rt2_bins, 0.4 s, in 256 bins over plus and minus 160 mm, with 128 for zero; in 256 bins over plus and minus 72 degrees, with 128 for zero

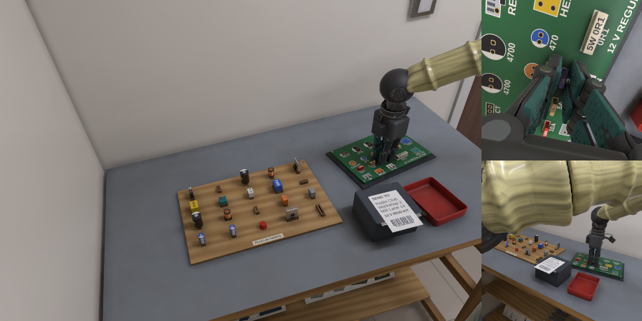R 624 -459 37, -1 -1 -100, -98 20 0, 13. Base. Camera 171 311 766, 64 -40 -65, -59 -80 -9

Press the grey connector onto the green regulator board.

0 128 129 139 128 128 129 225 128 128 128
